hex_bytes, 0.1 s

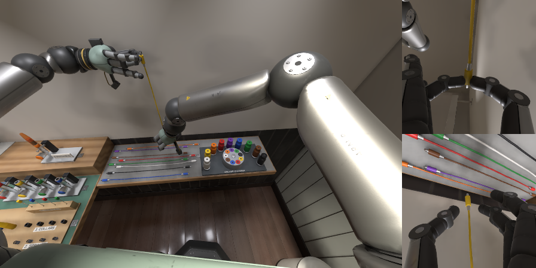R -159 510 444, -30 86 42, -81 0 -58, 29, tips 0 -24 145, 23 41 147, 0 23 147, -23 41 147. L -188 149 478, 100 0 10, -10 0 100, 5, tips 0 10 130, 23 -83 144, 0 -13 131, -23 -77 145. Base. Camera 1513, 0 72 69, 100 0 0

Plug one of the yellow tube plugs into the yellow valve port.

7EA7F882480B80B7FAC46800800800800800800800800800800800800800800800800800800FFF800800800800800800800800800800800800800800800
